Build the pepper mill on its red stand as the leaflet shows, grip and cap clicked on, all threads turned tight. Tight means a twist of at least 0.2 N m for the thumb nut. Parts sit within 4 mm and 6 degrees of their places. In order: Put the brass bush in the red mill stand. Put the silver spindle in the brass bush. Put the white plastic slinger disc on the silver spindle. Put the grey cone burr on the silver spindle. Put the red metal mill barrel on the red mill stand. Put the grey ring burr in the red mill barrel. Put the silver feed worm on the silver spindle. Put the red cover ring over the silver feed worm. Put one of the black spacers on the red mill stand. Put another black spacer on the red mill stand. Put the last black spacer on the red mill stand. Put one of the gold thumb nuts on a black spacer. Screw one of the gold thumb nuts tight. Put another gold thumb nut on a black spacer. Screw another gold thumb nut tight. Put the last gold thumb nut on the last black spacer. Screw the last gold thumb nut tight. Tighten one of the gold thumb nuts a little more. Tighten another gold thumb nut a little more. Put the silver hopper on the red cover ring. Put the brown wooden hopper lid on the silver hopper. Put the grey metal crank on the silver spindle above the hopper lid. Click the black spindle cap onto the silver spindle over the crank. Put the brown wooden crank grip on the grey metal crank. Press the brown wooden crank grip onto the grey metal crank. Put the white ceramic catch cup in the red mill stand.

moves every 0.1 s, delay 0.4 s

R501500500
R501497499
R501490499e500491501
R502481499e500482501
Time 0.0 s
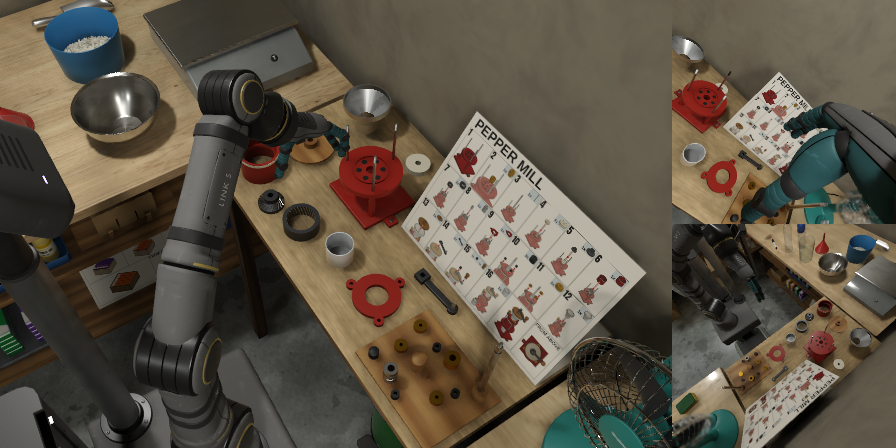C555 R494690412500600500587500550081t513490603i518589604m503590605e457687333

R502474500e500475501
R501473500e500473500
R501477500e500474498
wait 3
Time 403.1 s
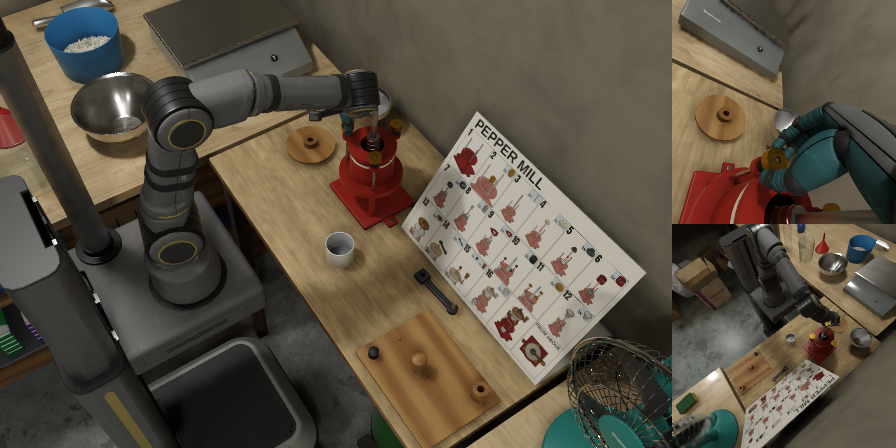C555 R509745483500600500496500600021t512521605i518556605m503553606e446678423

R501500500500511500500i500490497m500496499
R501501500500532500500
R500501500500549500500
R500500500500558500500
R501500500501554500500t506515496i499490497m501495498
R503499500501538499500t507517495i498490497m501492497
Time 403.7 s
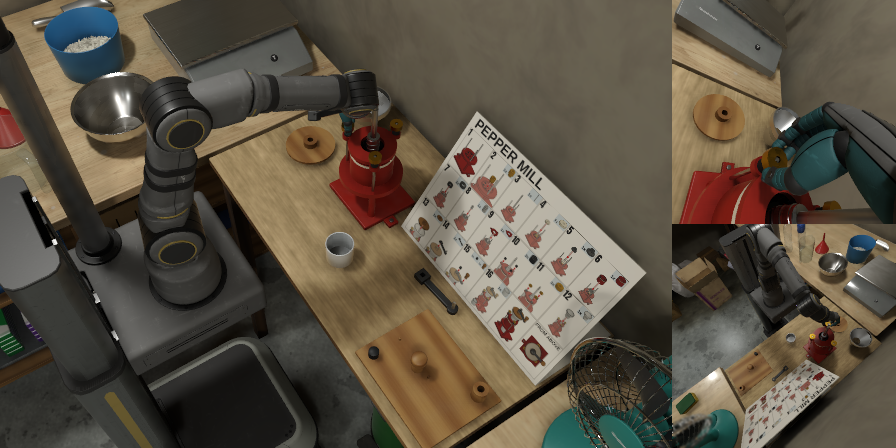C555 R509745483500600500502500600018t512523604i518554605m503553605e445678423

Rt507518494m500491496
Rt508518494m500490496
Rt510518494
hold
hold
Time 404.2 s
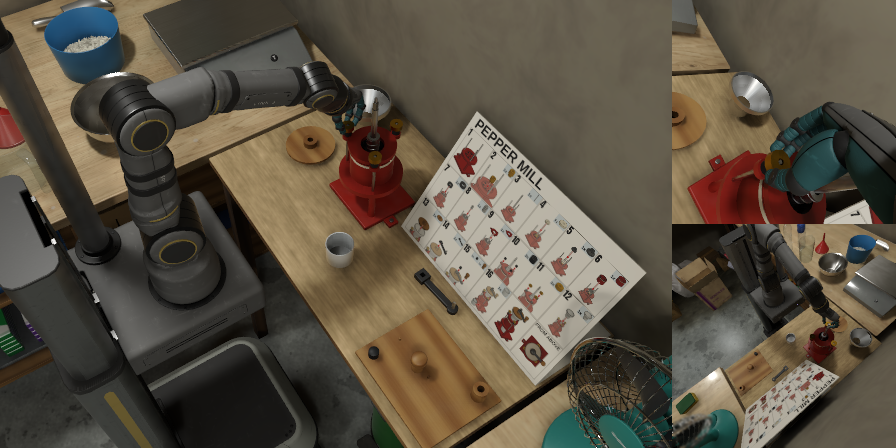C555 R508745484500600500563500577017t508524604i519551605m504556606e433676419

R504500497500517500500
R503500497500533501500t511519494
R504500497500539500500
R504500497500529500500
R505500495t503515495i499492497m500487495
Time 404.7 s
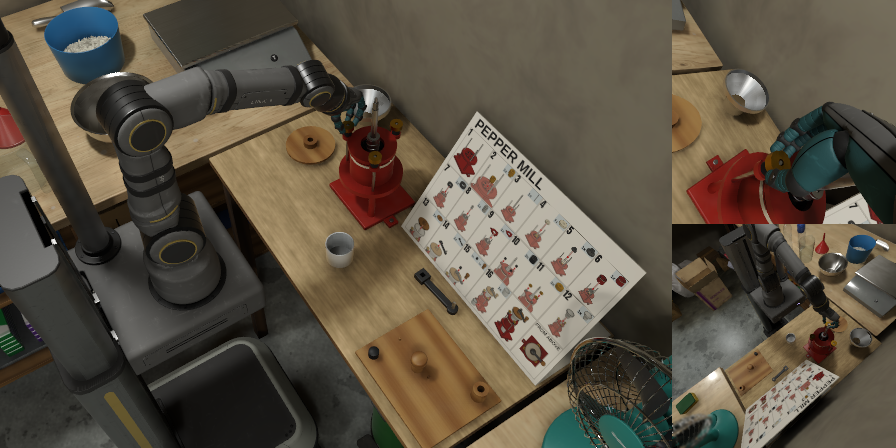C555 R508745484500600500566500575017t508523604i518550605m504555605e432676419

Rt496510496i499493497m500491497
hold
R504499492499501500500t495509497
Rt496507498i500495498m500493498
R504499492t499503499i500498499m500497499
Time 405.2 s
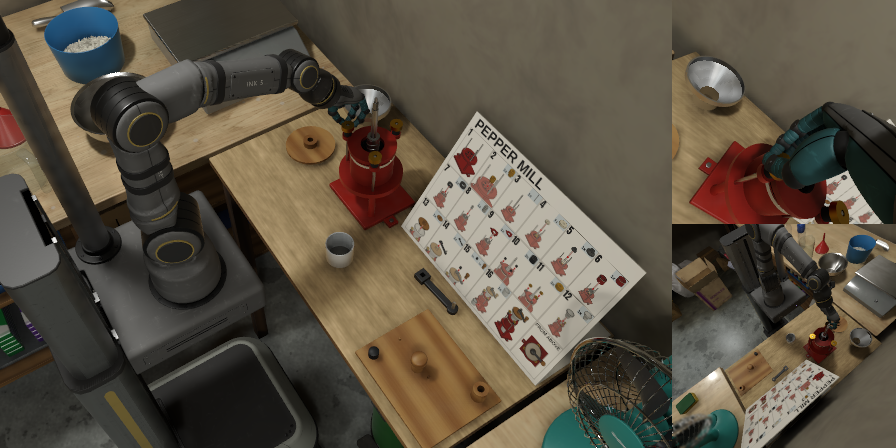C555 R508746485500600501589500546004t520534601i518546603m503555605e429676420

Rt500499500i500501500m500501500
hold
Rt499498500i499502500m500501500
Rt499497500i499502500m500502500
Rt498493500i500507500m500505499
Rt494488502i500513501m500506499
Rt493487502i500515501m500503499
Rt491488502i499510501m500500501
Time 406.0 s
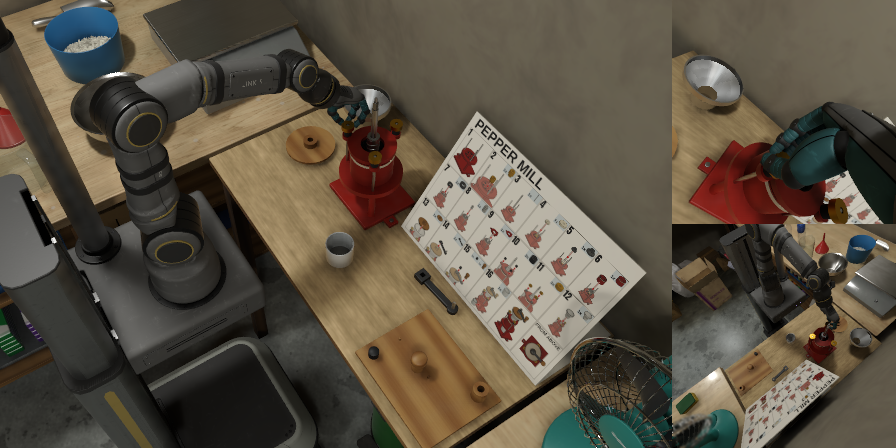C555 R508745485500600501589499545007t521533602i518547604m503557606e429676420

R500500500500498500500t494494501i499503501m500499501
R500500500500485501500t498499500i499499500m500499500
R500500499500468501500t500502500
R501500499499455500500
R502500500500449499500i500499500
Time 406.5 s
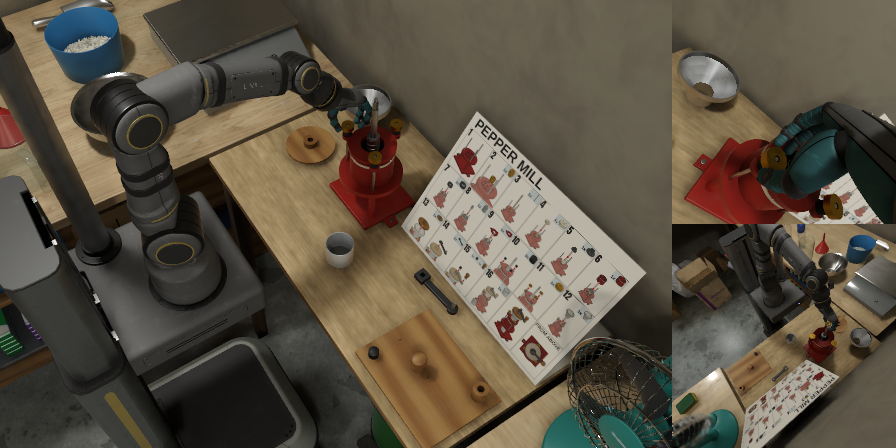C555 R509745483500600500590500544032t514518604i518562605m503562605e429676420

R502499501501458499500
R502499501502474499500
hold
hold
hold
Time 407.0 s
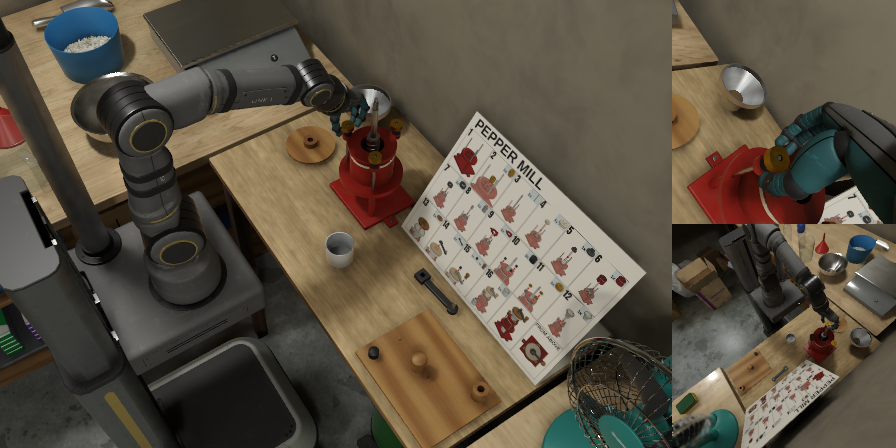C555 R509746483499600499564501577031t512518604i517561605m503561605e432676419

hold
hold
Rt500503500i500497500m500497500
Rt500504500i500496500m500496500
R500499499i500496500m500496500
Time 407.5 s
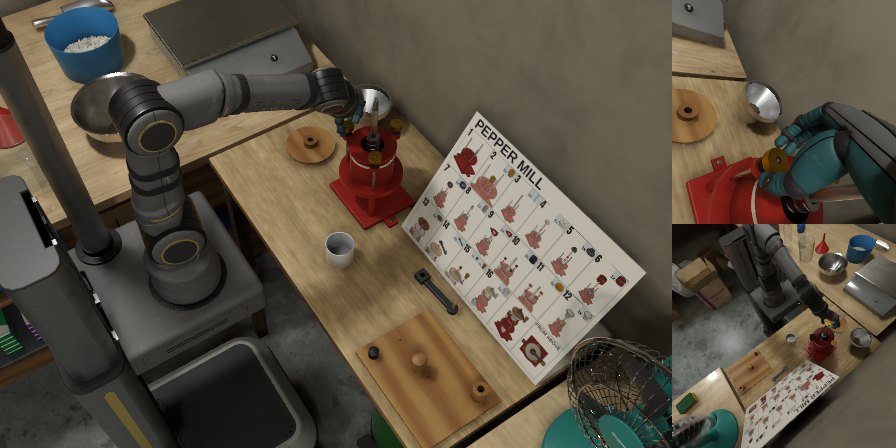C555 R509745483500600501545499589031t512518604i517561605m503561605e435676419

Rt500504500i500496500m500496500
Ri500496500m500496500
R501500499t500504500i500501500m500496500
Rt500501500i500499500m500499500
Rt501509498i500494498m500498499
Rt501513496i500490497m500496498
hold
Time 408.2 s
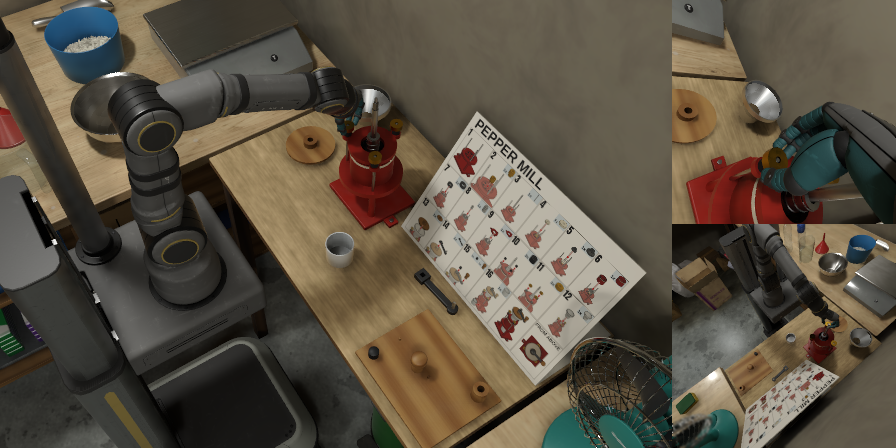C555 R509745483500600501545499589021t513522605i517557605m503555605e435676419

Rm500495499
Rt501512497i499491498
R501500500500505500500
R501500500499520500500m501496498
R501500500499536500500
R501500500500546500500
R501500500501550500500t503513496i499490497
R501500500501548500500t505515495i499488496m500495498
R502499500501535499500t507517495m500493498
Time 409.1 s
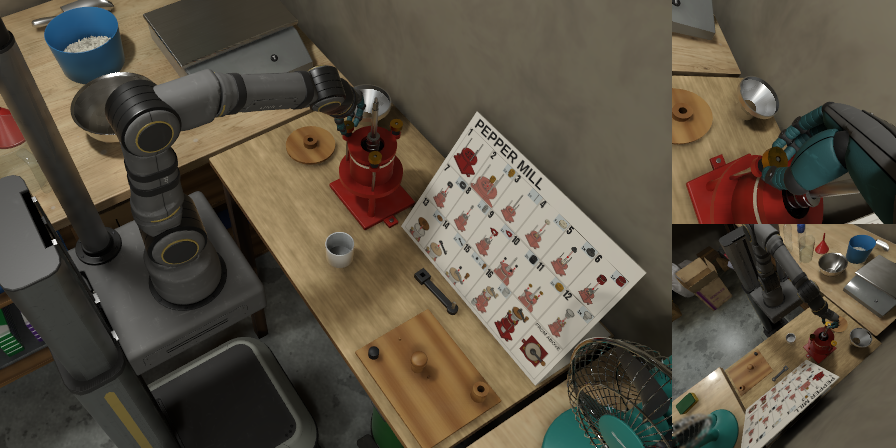C555 R509745483500600500555500583018t512524604i518555605m503554605e434676419

Rt510516495i499488496
R501499499500509499500t512517495
R501499499t514517495m500493497
hold
hold
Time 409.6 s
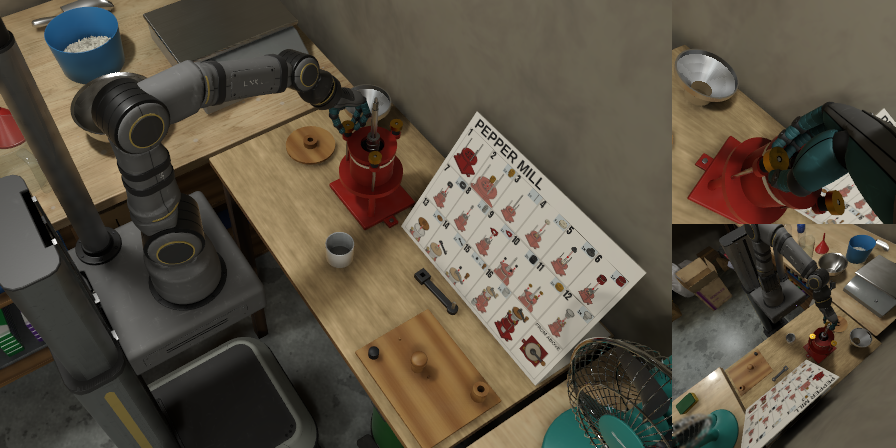C555 R509745483499600500591501541017t506525603i518554605m504555605e430676420

Rt515518495
R500500500500512500500
R500500500500531501500t516518494m500494498
R501499500500540500500
R502499500500532499500
hold
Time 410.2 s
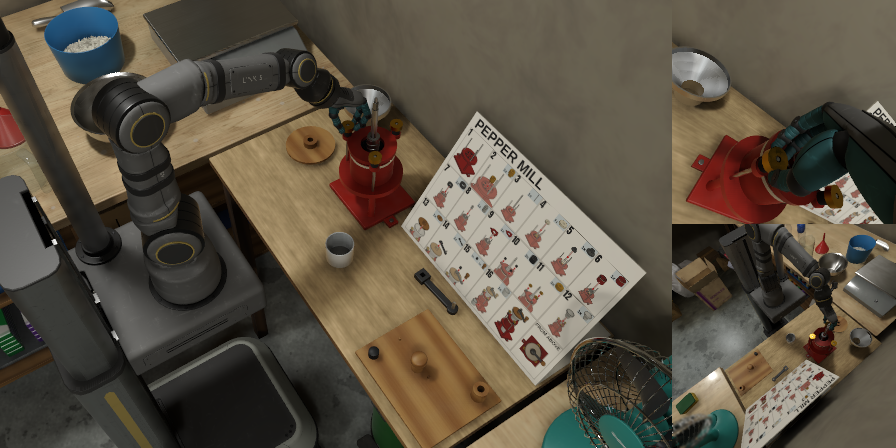C555 R509745483500600500594500534016t506525603i519554605m503554605e430676421

R502499496t502513496m501491497
Rt498512496i498490497m501490496
R500499495500501500500t492509497m501493498
Rm501493498
Rt493507498
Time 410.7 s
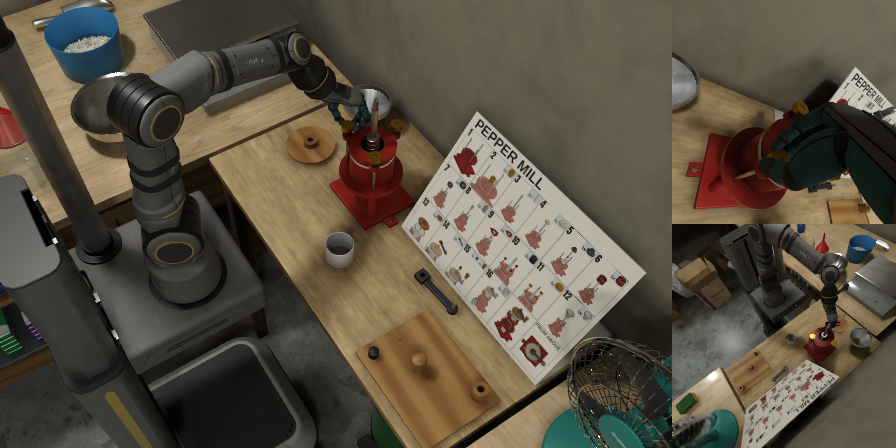C555 R509745484500600500600500498012t521529603i518551604m503555605e435676423

R499499494t494501499i500496498m501496498
Rt492491502i500505500m501502499
Rt491483503i500511501m501507500
Rt491481503i500512501m500507500
Rt489479503
Rt488478503i500503500
Rt490489500
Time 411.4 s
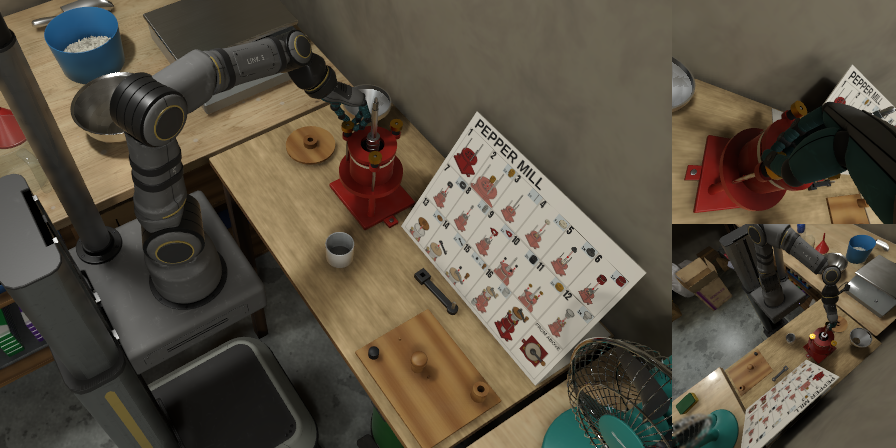C555 R509745484501600500600499496004t522535601i518549604m503554605e435676423

R501500500500497500500t498500500
R500501500500480501500t501505500
R500501500500460501500t502506500
R500500499500448501500
R501498499501446499500
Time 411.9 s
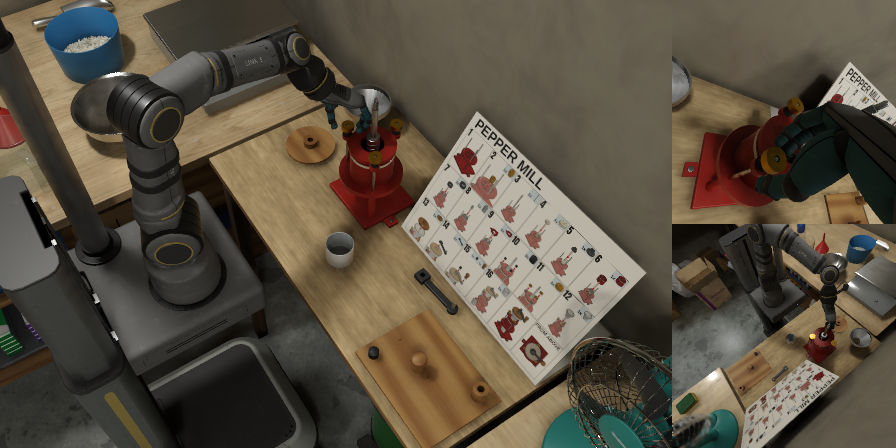C555 R509745483500600500600500495037t512512604i518561605m503561605e435676423

R503498499501447499500
R503498499501447499500
R503498500502447499500
R503498501502459498500
R502498501502475499500
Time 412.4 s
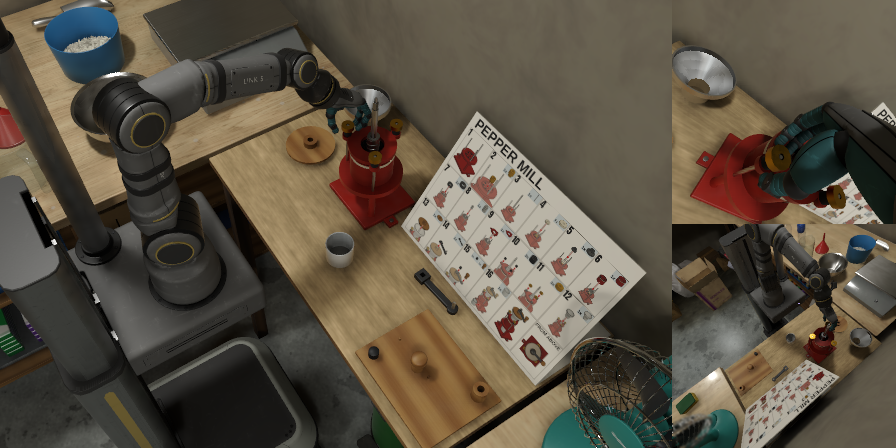C555 R508746483498600499590502543032t512517604i518561605m503561605e430676420

hold
hold
hold
hold
Rt500503500i500497500m500496500
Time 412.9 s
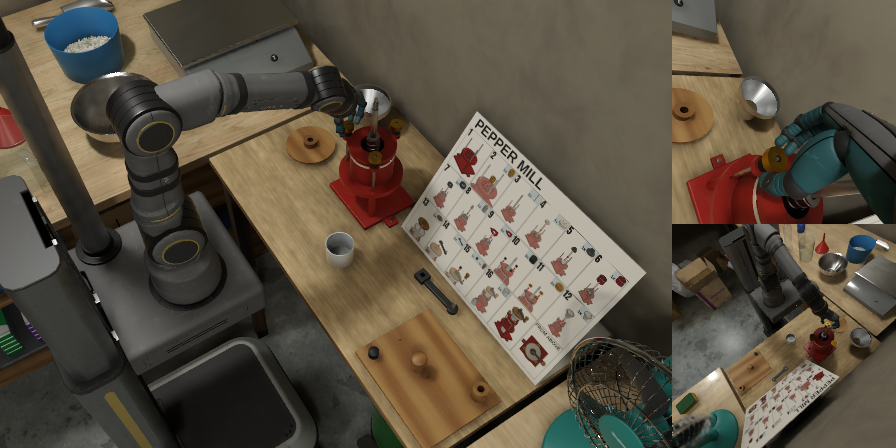C555 R509745483500600500548500588031t512517604i518561605m503561605e435676419

R500501500t500504500i500496500m500495500
hold
Rt500504500i500496500m500495500
Rt500504500i500496500m500495500
Ri500496500m500495500
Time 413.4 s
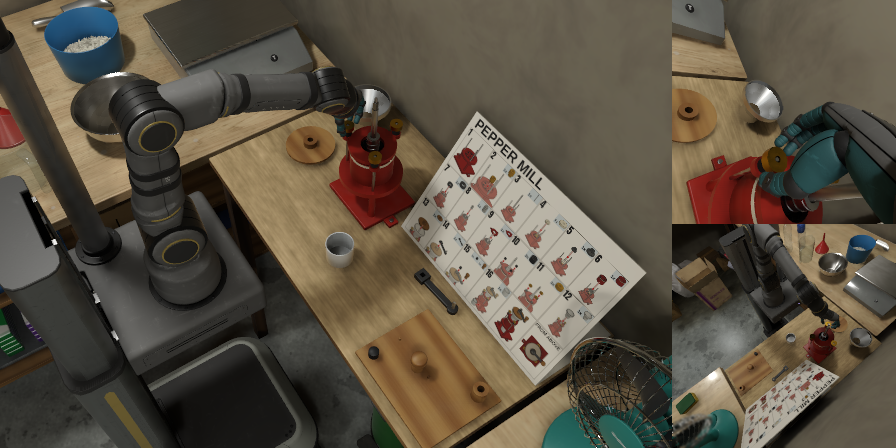C555 R509745483500600500545500589030t512518604i518561605m503561605e436676419

Rt500501500i500499500m500499500
Rt501509498i500495499m500498499
Rt502516495i500491497m501495497
Rt502518494i499489496m501494497
Ri499489497m501493498
Rt501512497i499492498m500494498
R501499500500507500500
R501500500500522500500
R501500499500538500500
R501500499500547500500
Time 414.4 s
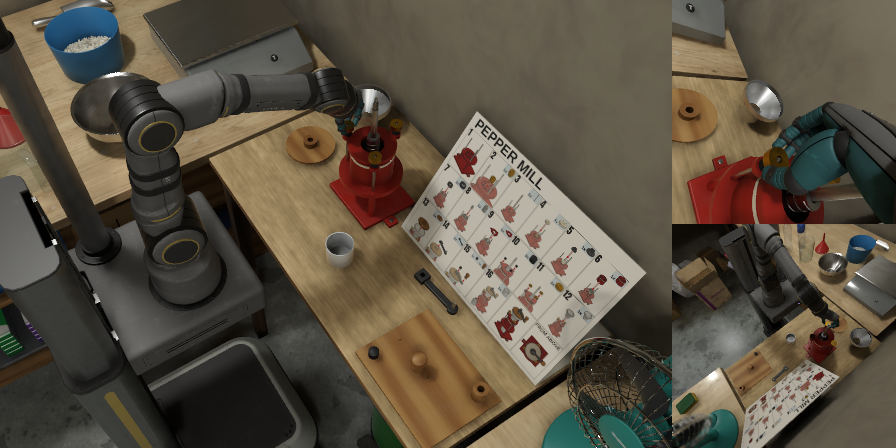C555 R509745483500600500545500589018t513524604i518555605m504555605e436676419

R501500500500550500500t504514496i499490497
R501499500500547499500t506515496i499489497m501494498
R501499500501534498500t508517494i499488496m501492497
Rt510517495
R501499499500508499500t513517495
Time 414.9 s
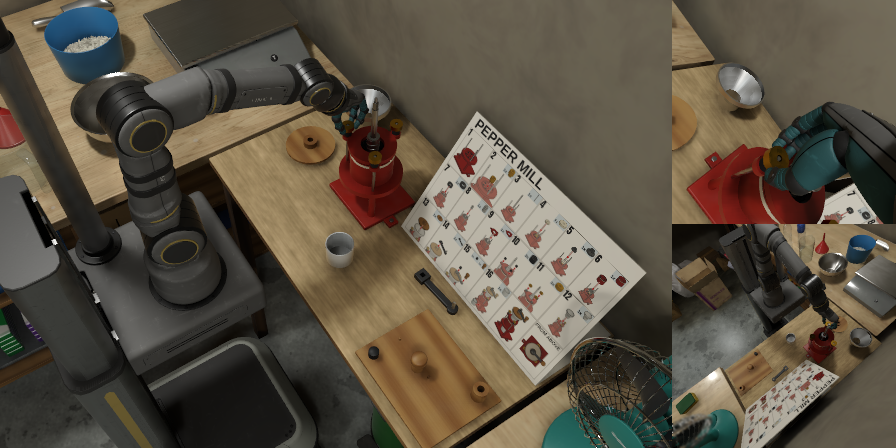C555 R509746483499600499576501565017t509525604i518555605m503554605e432676419

Rt514517495i498490497
Rt515518495m499491497
hold
Rt517518494
R501500499500514501500
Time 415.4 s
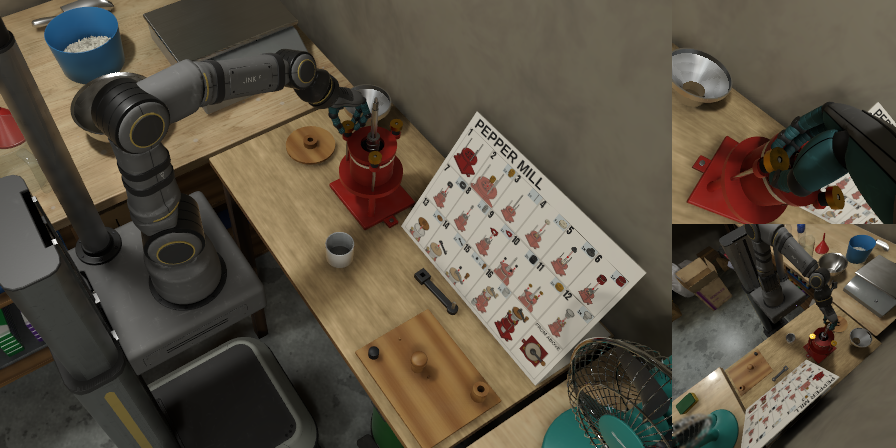C555 R509746483500600500594500534016t505525603i519553605m504555605e430676420

R500500499500533501500
R501499500500540500500
R501499500500531499500i498487495m501494498
hold
hold
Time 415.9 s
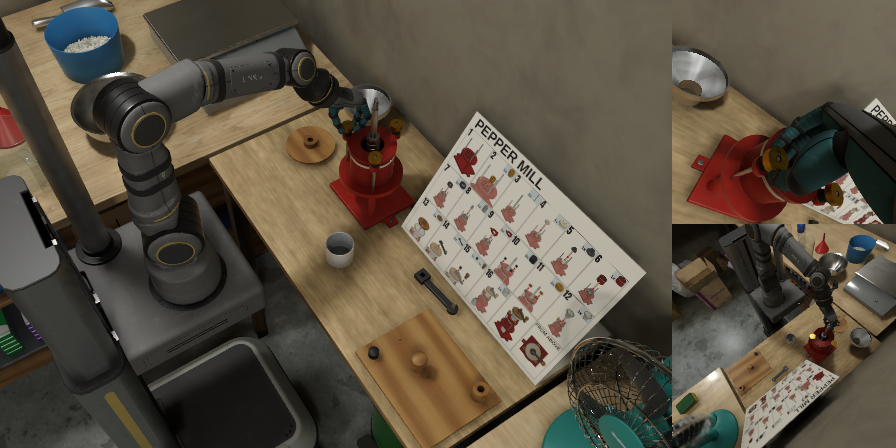C555 R509746483500600500596500528016t506525603i518554605m503553605e430676421

hold
hold
Rt508514496i500491497m500496498
Rt503505499i500497499m500498499
Rt500499500i500501500m500501500
